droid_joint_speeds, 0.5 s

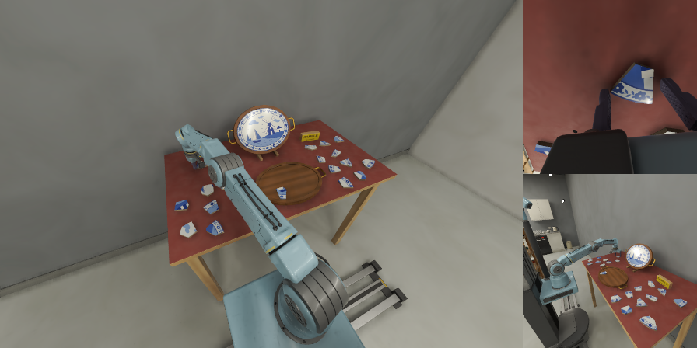R joints -12 72 12 30 -35 86 -38, 778 196 20, 10 6 -99, 51 -86 0, 64. Torso joints 474. Base. Camera 16 152 625, 66 -29 -70, -40 -92 0

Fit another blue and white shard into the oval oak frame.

[0.00, -0.01, 0.00, 0.01, 0.00, -0.01, 0.00, 0.26, 0.000, 0.000, 0.000, 0.000]
